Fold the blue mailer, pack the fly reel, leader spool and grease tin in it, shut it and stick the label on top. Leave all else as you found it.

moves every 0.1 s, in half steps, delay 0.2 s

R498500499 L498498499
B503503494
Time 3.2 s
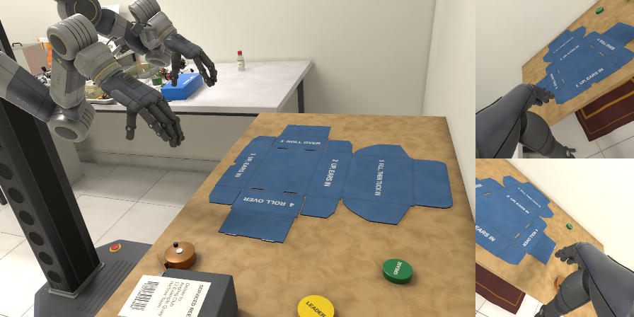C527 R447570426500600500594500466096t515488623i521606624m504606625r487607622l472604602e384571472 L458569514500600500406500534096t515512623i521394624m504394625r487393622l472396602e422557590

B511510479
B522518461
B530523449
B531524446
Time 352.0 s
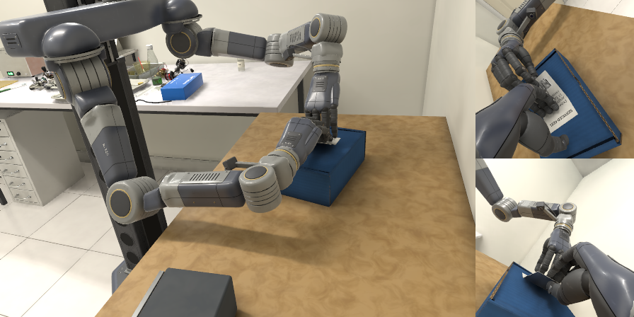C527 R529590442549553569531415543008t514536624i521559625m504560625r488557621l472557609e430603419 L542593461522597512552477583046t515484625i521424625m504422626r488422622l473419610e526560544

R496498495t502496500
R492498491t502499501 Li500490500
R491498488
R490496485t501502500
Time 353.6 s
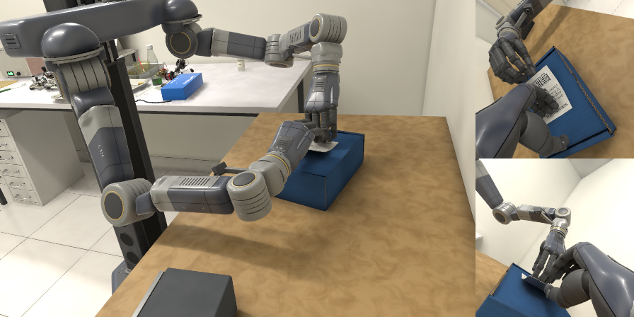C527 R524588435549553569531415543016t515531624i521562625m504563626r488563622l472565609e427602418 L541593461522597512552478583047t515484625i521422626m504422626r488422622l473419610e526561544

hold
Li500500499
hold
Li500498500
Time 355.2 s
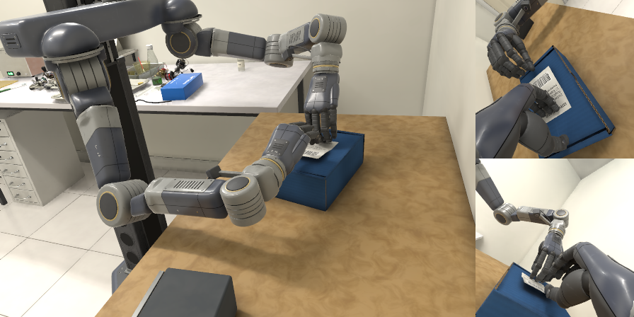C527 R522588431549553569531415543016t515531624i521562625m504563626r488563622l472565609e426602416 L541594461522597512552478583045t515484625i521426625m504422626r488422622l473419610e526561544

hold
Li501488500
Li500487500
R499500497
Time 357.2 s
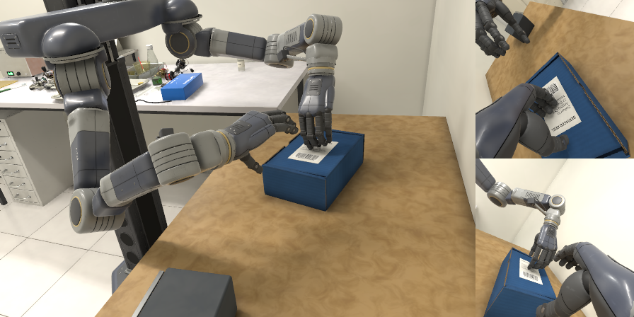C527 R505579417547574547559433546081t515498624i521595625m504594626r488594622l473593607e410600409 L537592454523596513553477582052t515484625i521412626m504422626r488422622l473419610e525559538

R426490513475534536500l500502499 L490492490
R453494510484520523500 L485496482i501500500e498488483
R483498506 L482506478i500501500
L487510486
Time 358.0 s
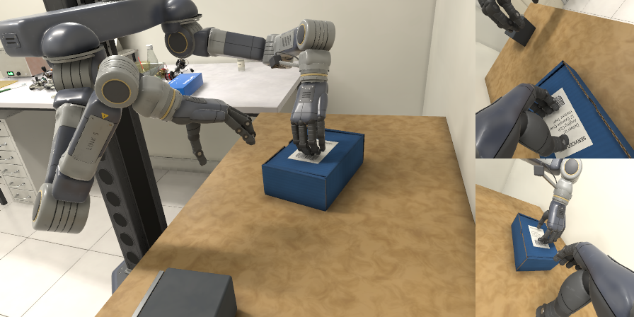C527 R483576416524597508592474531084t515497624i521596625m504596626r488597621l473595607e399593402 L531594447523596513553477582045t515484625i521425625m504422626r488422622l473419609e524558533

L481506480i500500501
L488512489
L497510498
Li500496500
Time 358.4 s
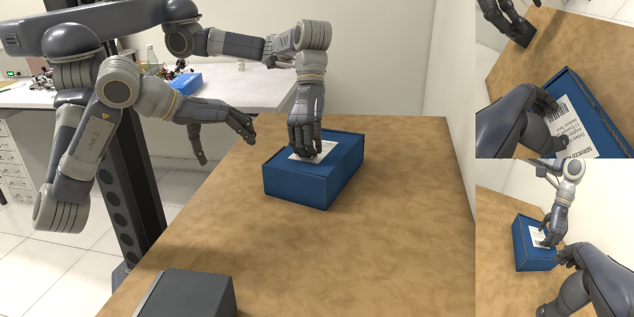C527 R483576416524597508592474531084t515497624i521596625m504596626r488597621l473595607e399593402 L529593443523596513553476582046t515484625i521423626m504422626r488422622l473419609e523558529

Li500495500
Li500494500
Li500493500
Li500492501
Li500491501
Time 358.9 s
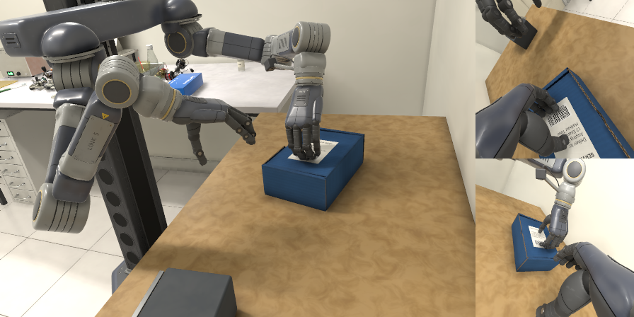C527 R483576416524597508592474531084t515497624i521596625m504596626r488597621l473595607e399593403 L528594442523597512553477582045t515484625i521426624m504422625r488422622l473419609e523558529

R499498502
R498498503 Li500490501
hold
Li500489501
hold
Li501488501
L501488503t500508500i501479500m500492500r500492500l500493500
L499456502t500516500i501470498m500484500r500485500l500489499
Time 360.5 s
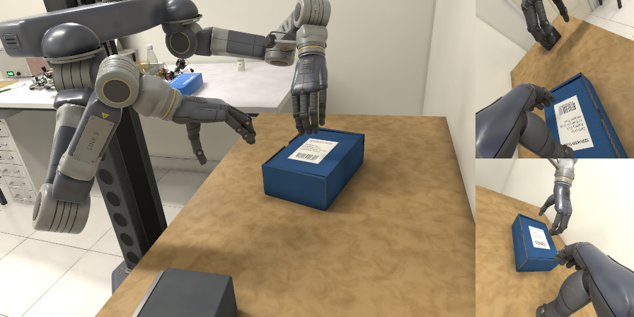C527 R483576416524597509592474531084t515497624i521596625m504596626r488597621l473595607e399593402 L531580452513599500537495593084t515502625i521403626m504405626r488403622l473403606e526559543

L539488630481476512500e467552612
L541492638481476512500e455552608
L544496642482478511500e447548598
L545498645484480512500e442542582
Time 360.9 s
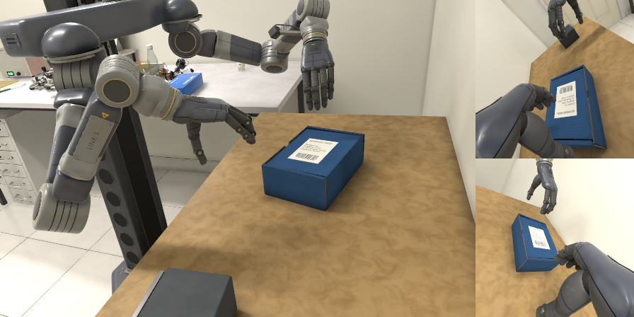C527 R483576416524597508592474531084t515497624i521596625m504596626r488597621l473595607e399593402 L537577472505599488521511597083t515502625i521404625m504405626r488403622l473403606e521570568

L534498611488484509500e455528555
L516500553
L503500511
hold
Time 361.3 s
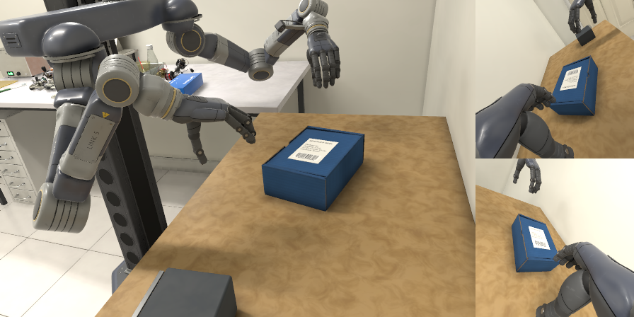C527 R483576417524597508592474531084t515497624i521596625m504596626r488597621l473595607e399593402 L547576504500596474502526596083t515502625i521404625m504405626r488403622l473403606e510580586

hold
L497500501
hold
hold
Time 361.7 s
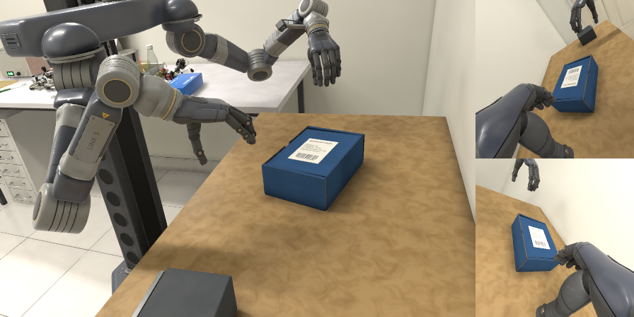C527 R483576416524597508592474531084t515497624i521596625m504596626r488597621l473595607e400593402 L548576505499597474502526597083t515502625i521404625m504405626r488403622l473403606e509580587

hold
hold
hold
hold
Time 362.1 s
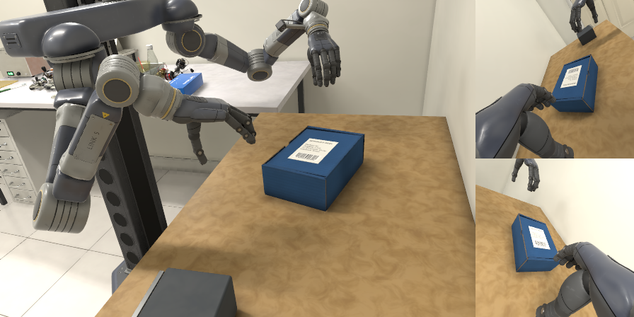C527 R483576416524597508592474531084t515497624i521596625m504596626r488597621l473595607e400593402 L548576505499597474502526597083t515502625i521404625m504405626r488403622l473403606e509580587

hold
hold
hold
hold
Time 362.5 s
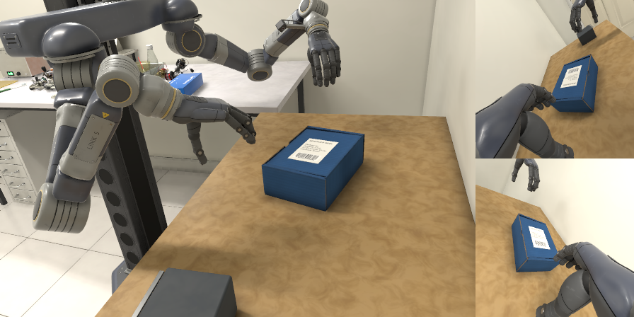C527 R483576416524597508592474531084t515497624i521596625m504596626r488597621l473595607e399593402 L548576505499597474502526597083t515502625i521404625m504405626r488403622l473403606e509580587

done
